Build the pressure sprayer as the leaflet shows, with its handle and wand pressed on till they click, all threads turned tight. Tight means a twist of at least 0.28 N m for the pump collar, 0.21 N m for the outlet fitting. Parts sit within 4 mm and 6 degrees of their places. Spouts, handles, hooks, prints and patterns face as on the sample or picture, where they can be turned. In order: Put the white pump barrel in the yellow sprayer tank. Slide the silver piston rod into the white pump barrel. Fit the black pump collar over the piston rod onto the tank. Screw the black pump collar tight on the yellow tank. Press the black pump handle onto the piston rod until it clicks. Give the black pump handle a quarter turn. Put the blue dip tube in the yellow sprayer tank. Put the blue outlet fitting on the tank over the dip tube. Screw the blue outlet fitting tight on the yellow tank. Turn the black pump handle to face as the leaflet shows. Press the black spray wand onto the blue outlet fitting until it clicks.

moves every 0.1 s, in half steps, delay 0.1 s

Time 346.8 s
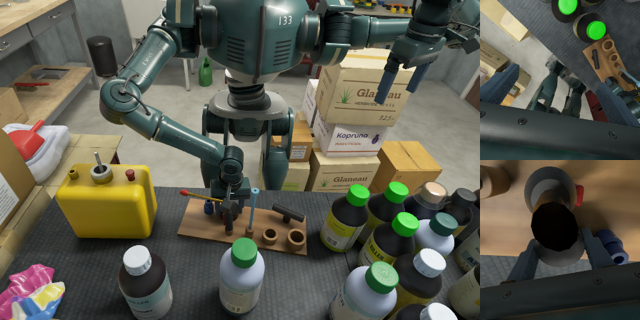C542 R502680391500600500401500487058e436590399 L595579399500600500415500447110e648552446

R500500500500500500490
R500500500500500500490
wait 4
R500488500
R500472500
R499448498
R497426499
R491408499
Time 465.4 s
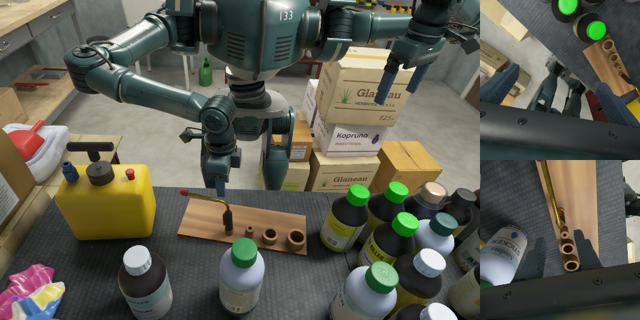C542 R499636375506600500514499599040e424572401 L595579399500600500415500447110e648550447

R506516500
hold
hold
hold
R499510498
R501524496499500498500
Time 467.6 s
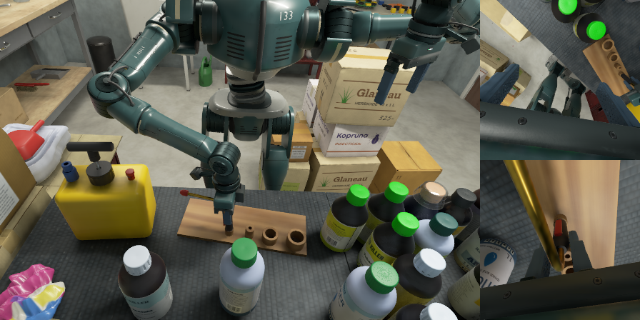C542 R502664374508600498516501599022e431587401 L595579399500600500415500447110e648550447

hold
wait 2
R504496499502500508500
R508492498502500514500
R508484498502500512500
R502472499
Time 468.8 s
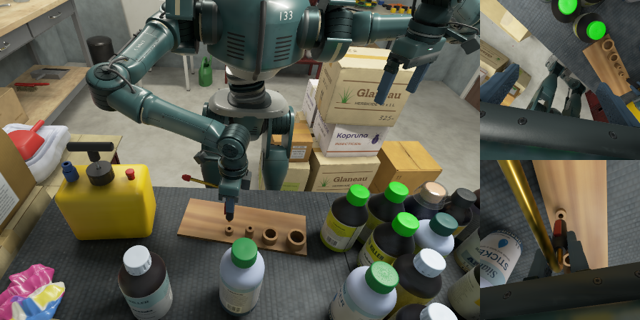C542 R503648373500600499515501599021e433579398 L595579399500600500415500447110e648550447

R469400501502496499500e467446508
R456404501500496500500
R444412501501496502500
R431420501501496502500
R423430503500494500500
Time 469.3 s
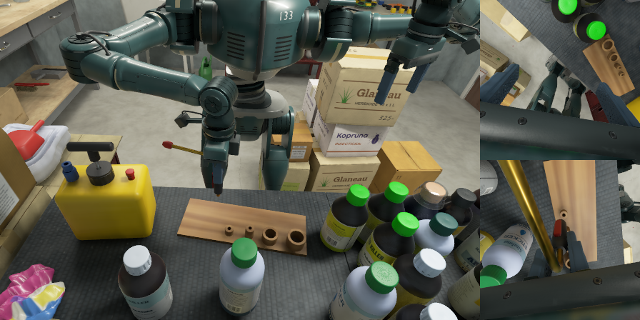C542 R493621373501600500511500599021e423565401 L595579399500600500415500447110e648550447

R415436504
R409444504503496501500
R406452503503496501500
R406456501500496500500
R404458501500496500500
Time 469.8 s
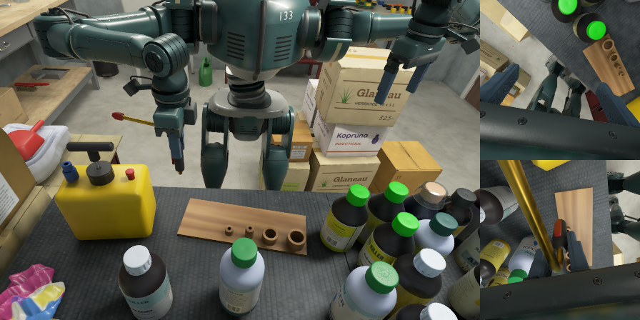C542 R469604374501600500506500600021e406558414 L595579399500600500415500447110e648550447

R403458504501496502500
R403458504501496502500
R402456502500496500500
R404456503500496500500e472490551
R403458504501496502500e477492545
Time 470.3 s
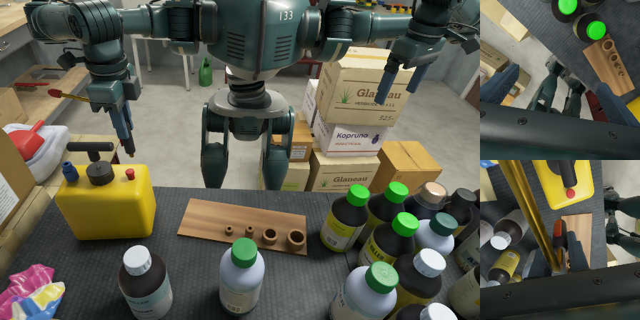C542 R443593375501600500502500600021e394557430 L595579399500600500415500447110e648550447

R402460502501496502500e481496540
R399466501500496500500
R400478502500494500500
R400496502
R409526504501496502500
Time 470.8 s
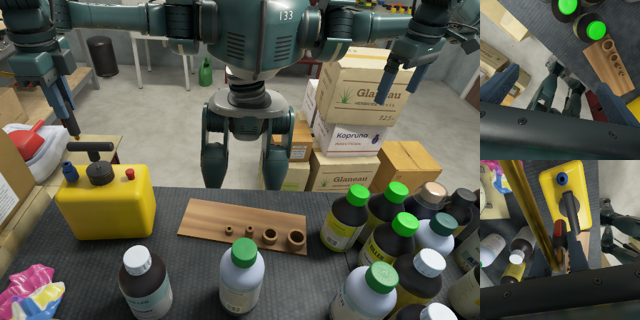C542 R415583376501600500498500600021e389556441 L595579399500600500415500447110e648550447

R425556503501496502500
R453574503499496503500
R473578502498496501500
R490560501
R498538501500498500500
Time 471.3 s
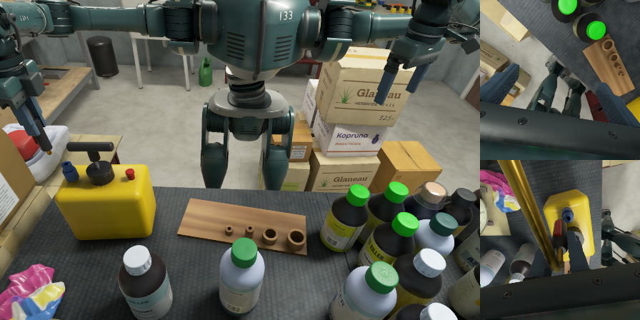C542 R398598377500600500494500600021e386561449 L595579399500600500415500447110e648550447

R502516499
hold
hold
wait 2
R509502508
R516506518499502498500
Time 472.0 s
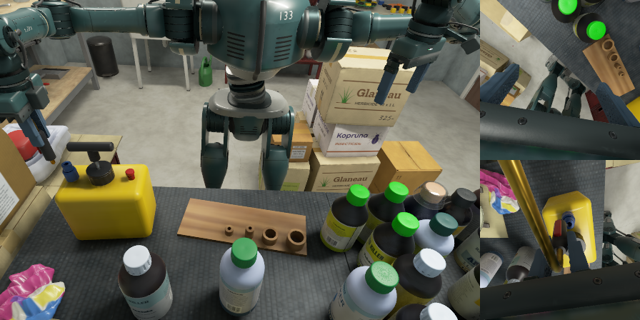C542 R397603377500600500493500600021e386562450 L595579399500600500415500447110e648550447

R517508520
R516510518
R509514510
R503514503
R500514500
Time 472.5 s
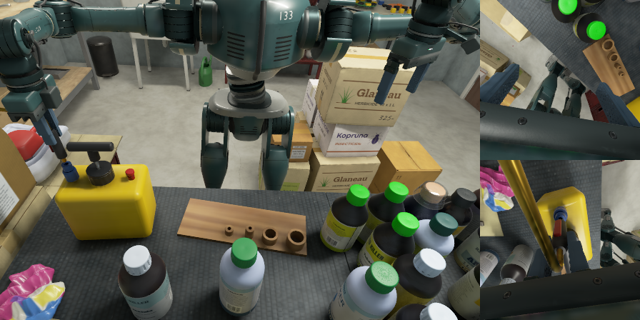C542 R401605381501600499494501600021e385563454 L595579399500600500415500447110e648550447

R500514500
R500508500
hold
hold
R500508500
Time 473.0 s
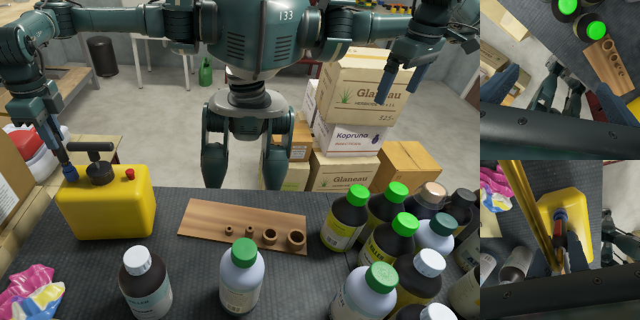C542 R401608381501600499494501600021e385563454 L595579399500600500415500447110e648550447

R500514500
R500518500
R500520500
R501520502
R500522500
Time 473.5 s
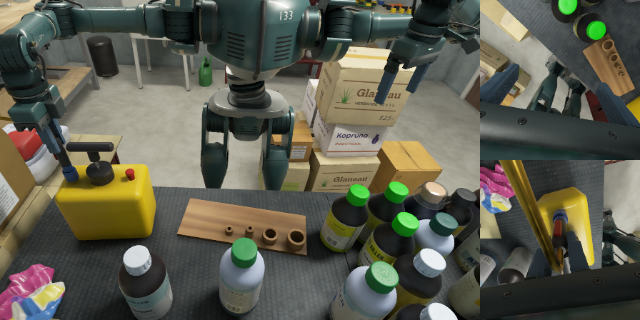C542 R401611381502600499494501600021e385563455 L595579399500600500415500447110e648550447

R500524500
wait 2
R500530500
R500534500
R502534499
hold
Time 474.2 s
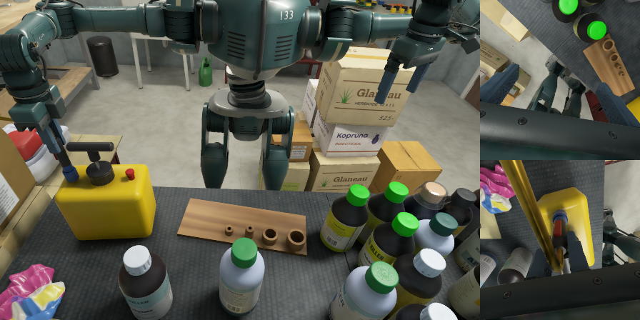C542 R401611381501600499494501600021e385563455 L595579400500600499415499447110e648550447

hold
R500526500
R500516500
R500508500
R500500500
R500498500
hold
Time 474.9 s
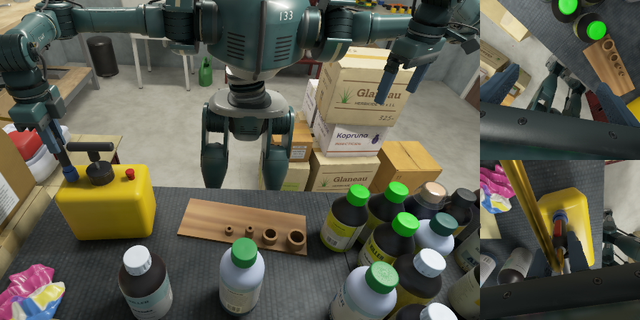C542 R401611381501600499494501600021e385564455 L595579399500600500415500447110e648550447

hold
R501498502502500499515
hold
R500500500
hold
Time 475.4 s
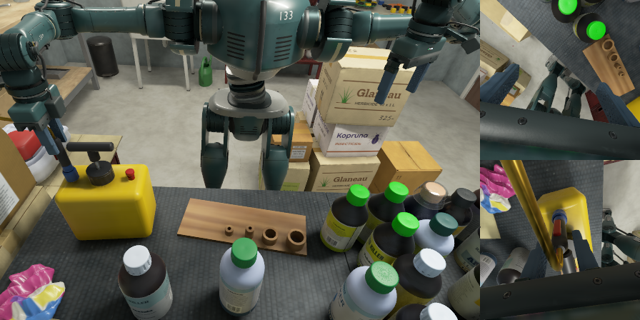C542 R401611381502600500494501600036e385563455 L595579399500600500415500447110e648550447

hold
hold
R500488500
R500470500
R500444500
R500424500
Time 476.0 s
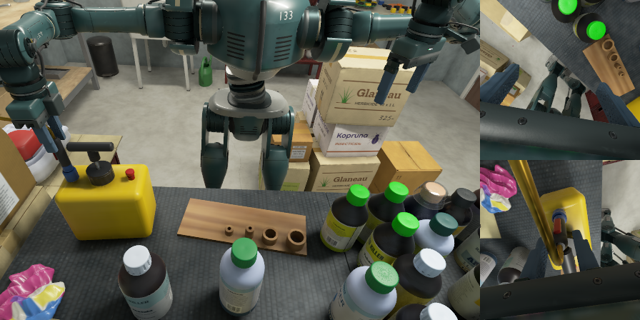C542 R401608381502600500494500600036e385563454 L595579399500600500415500447110e648550447

R499418498
R503420501500500500540e505482484
R510432512500500500540e504480492
R516448522501500502540
R516464524501500502534
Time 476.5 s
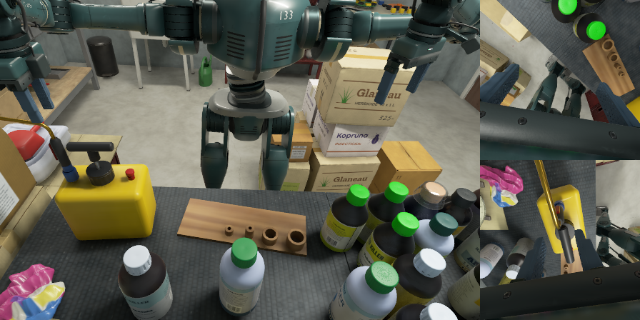C542 R402587382502600499494501600046e386559451 L595579399500600500415500447110e648550447

R512478519
R506490511
hold
R500500500
hold
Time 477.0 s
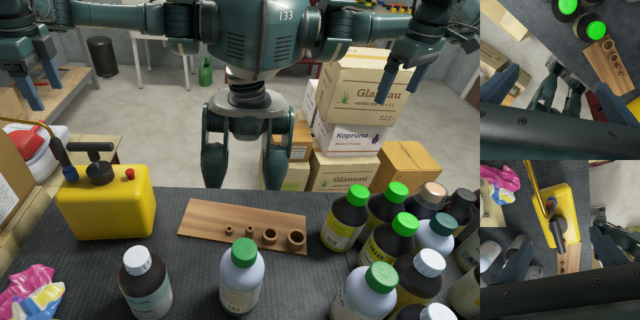C542 R405582387501600500494500600080e385559452 L595579399500600500415500447110e648550447

hold
hold
hold
hold
hold
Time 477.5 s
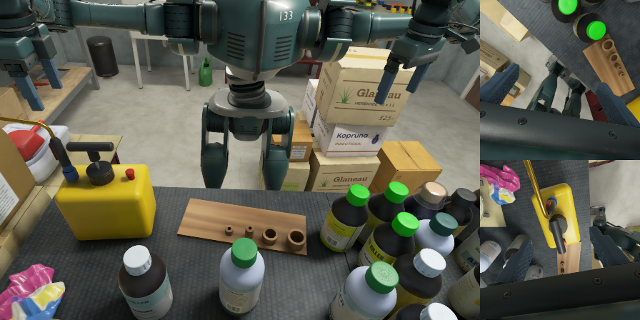C542 R405582386501600500494500600080e385559452 L595579399500600500415500447110e648550447

hold
hold
hold
hold
hold
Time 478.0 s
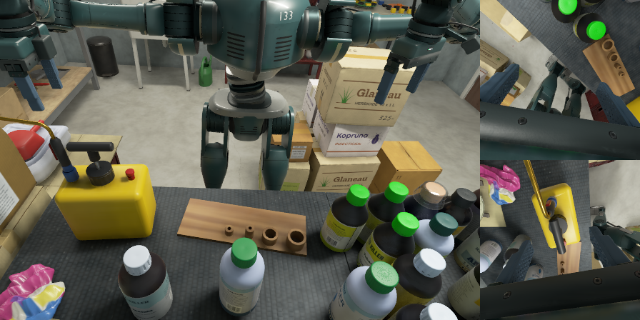C542 R405582386501600500494500600080e385559452 L595579399500600500415500447110e648550447

done
